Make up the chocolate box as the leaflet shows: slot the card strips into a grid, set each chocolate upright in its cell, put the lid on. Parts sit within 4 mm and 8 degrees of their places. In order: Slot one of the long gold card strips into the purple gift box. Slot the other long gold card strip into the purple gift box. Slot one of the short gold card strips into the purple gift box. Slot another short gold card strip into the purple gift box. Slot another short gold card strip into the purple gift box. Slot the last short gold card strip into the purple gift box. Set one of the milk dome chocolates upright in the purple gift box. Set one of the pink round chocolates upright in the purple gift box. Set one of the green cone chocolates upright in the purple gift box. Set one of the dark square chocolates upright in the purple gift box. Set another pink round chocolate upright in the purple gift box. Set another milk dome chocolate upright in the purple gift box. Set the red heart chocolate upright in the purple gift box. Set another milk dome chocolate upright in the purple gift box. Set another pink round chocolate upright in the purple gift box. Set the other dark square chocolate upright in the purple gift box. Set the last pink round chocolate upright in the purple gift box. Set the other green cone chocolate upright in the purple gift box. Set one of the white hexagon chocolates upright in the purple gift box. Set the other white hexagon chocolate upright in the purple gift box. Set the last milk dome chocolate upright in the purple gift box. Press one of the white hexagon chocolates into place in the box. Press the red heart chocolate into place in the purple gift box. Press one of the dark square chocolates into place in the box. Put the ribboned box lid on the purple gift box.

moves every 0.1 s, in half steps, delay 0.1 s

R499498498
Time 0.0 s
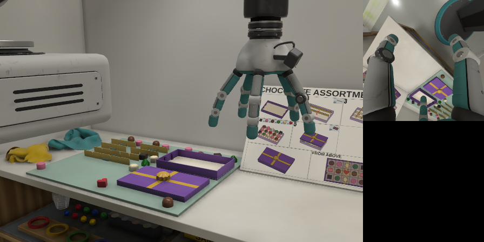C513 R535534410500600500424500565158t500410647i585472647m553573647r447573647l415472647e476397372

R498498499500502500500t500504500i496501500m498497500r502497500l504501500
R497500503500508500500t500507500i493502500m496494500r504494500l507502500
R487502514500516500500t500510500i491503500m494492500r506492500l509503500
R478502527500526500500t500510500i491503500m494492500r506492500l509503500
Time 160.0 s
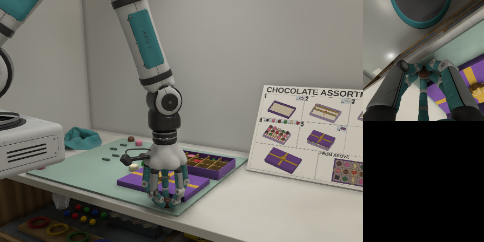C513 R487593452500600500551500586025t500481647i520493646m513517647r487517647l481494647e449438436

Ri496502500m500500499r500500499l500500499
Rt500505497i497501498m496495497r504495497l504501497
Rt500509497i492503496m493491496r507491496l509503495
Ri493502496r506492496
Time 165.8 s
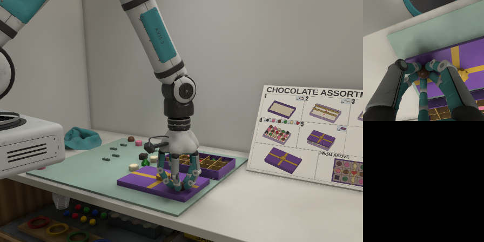C513 R496589469500600500522500598025t500479647i519493647m512517647r488516647l481494647e449440442

Rt500501499i496502498m498497498r503497498l504501498
Rt500504497i492503495m496494495r506493495l509503495
R499500498t500507496i488504494m494491494r508489493l512504493
Rr507490494
R499496498
R499488498
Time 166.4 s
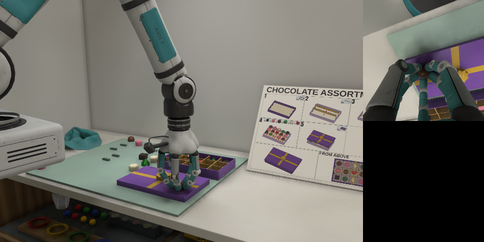C513 R496589469500600500522500598022t500481646i519494647m511516646r489515646l482494647e449440442

R500478500
R504464507
R510460520
R523472546
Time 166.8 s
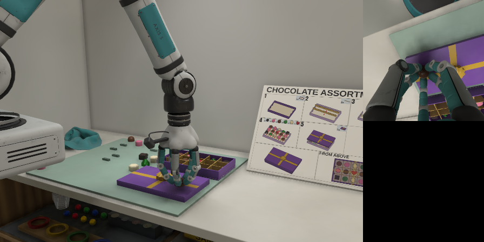C513 R496585470500600500522500598022t500481646i519494647m511516646r489515646l482494647e447438441

R535488567
R544498583
R547498589
R546498591
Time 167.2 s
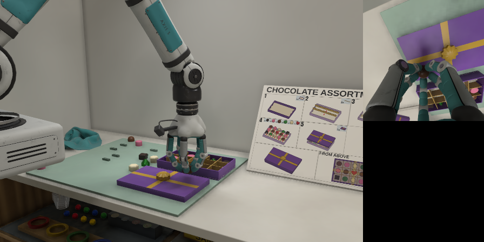C513 R504582486500600500522500598022t500481646i519494647m511516646r489515646l482494647e449443449

R546498591
R548498591
R544500585
R536504571
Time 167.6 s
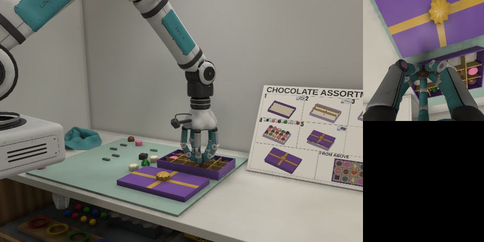C513 R514582506500600500522500598022t500481646i519494647m511516646r489515646l482494647e455453459

R526508551
R516510527
R505508509
hold
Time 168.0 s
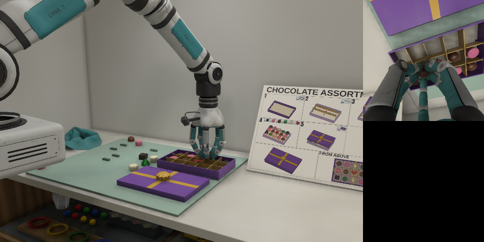C513 R518584515500600500522500598022t500481646i519494647m511516646r489515646l482494647e457459463

R499498498
hold
hold
R501500496
R501504496
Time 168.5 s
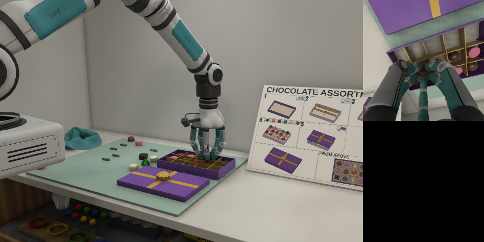C513 R518584515500600500522500598022t500481646i519494647m511516646r489515646l482494647e457459463

R499510496
R499512498
R499510498
R499506498
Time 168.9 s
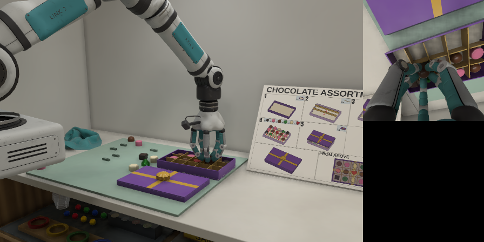C513 R519587515500600500522500598022t500481646i519494647m511516646r489515646l482494647e458460463

hold
Rt500504498i491502496m495494496r505494496l508503496
Rt500502500i497501499m498498499r502498499l503501499
Rt500499500i501500500m500501500r499500500l499500500
